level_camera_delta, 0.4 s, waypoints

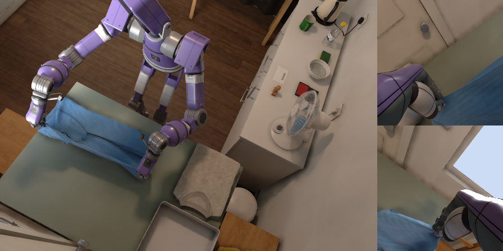R -454 1396 567, 0 100 0, -43 0 -90, 0, tips 13 42 124, 22 48 125, 2 50 125, -13 47 122. L 19 1484 387, 0 100 0, 43 0 90, 0, tips 15 -45 121, 16 -59 125, 3 -55 125, -12 -52 122. Base. Camera 2426, 15 91 40, 99 -16 0

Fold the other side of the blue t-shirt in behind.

R498515496500500500500t506535480i497480489m503489494 L492526484499500501500t504476487i503521491m501508496 B500500500
